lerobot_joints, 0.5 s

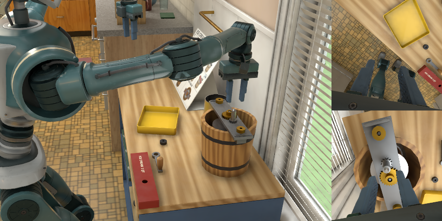R joints 104 27 -106 57 -74 88 -45, 601 -222 278, 0 1 -100, -96 27 0, 32. L joints 138 46 -125 101 -59 88 -124, 439 245 380, 1 0 -100, 20 -98 0, 40. Torso joints 411. Base. Camera -88 -1065 786, 41 79 -46, 89 -46 1
{"right_j1.pos": 103.7, "right_j2.pos": 26.7, "right_j3.pos": -105.9, "right_j4.pos": 57.4, "right_j5.pos": -74.1, "right_j6.pos": 88.4, "right_j7.pos": -45.5, "right_grip.pos": 29, "left_j1.pos": 138.1, "left_j2.pos": 46.1, "left_j3.pos": -124.6, "left_j4.pos": 100.7, "left_j5.pos": -59.1, "left_j6.pos": 87.7, "left_j7.pos": -124.3, "left_grip.pos": 37, "t1.pos": 411.1, "forward.pos": 0.0, "left.pos": 0.0, "turn_left.pos": 0.0}

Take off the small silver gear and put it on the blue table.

{"right_j1.pos": 99.4, "right_j2.pos": 27.3, "right_j3.pos": -106.7, "right_j4.pos": 58.7, "right_j5.pos": -76.1, "right_j6.pos": 83.6, "right_j7.pos": -44.7, "right_grip.pos": 29, "left_j1.pos": 138.1, "left_j2.pos": 46.2, "left_j3.pos": -124.6, "left_j4.pos": 100.7, "left_j5.pos": -59.1, "left_j6.pos": 87.7, "left_j7.pos": -124.3, "left_grip.pos": 37, "t1.pos": 411.2, "forward.pos": 0.0, "left.pos": 0.0, "turn_left.pos": 0.0}
